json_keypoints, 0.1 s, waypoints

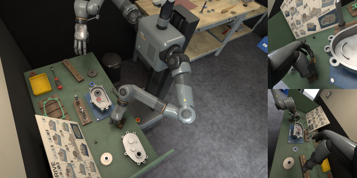R 467 -189 1107, 1 -1 -100, 57 82 0, 96, tips 17 -13 122, 29 106 123, 6 107 125, -18 107 121. L 479 236 857, 2 1 -100, -80 -61 -2, 7, tips 17 -29 108, 25 -59 109, 6 -45 65, -13 -42 59. Base. Camera 678 600 1807, -37 -44 -82, -85 52 10
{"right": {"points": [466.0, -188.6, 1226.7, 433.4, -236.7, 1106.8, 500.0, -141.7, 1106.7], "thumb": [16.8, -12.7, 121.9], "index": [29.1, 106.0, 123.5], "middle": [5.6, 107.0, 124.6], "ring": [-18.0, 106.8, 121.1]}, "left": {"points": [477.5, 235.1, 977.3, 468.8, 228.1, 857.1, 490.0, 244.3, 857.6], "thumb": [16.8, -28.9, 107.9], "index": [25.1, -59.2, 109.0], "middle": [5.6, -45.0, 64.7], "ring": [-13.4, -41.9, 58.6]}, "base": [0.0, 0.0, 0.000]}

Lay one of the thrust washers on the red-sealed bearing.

{"right": {"points": [466.8, -188.5, 1226.8, 433.9, -237.3, 1107.3, 500.5, -142.4, 1106.4], "index": [29.1, 105.9, 123.5]}, "left": {"points": [478.7, 229.7, 985.2, 472.3, 225.1, 865.1, 489.0, 236.2, 865.4], "thumb": [17.4, -33.2, 106.3], "index": [24.1, -54.9, 106.9], "middle": [5.6, -45.0, 64.6], "ring": [-13.2, -40.2, 59.8]}, "base": [0.0, 0.0, 0.001]}
